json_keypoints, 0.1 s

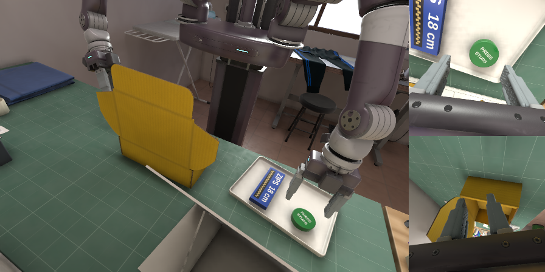R 470 -229 902, 34 53 -78, -92 0 -40, 32. L 495 404 837, 11 -2 -99, 1 100 -2, 80. Base. Camera 887 267 1233, -73 -29 -62, -45 89 12
{"right": {"points": [428.7, -292.2, 994.7, 493.2, -228.6, 911.9, 445.9, -228.7, 891.1]}, "left": {"points": [481.8, 405.9, 956.3, 495.1, 453.6, 836.0, 494.6, 353.6, 837.9]}, "base": [0.0, 0.0, 0.000]}

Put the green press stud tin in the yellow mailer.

{"right": {"points": [428.9, -292.1, 994.6, 493.4, -228.4, 911.8, 446.1, -228.6, 891.0]}, "left": {"points": [481.8, 411.4, 948.9, 495.5, 460.2, 829.2, 495.1, 360.2, 830.2]}, "base": [-0.2, -0.2, 0.000]}
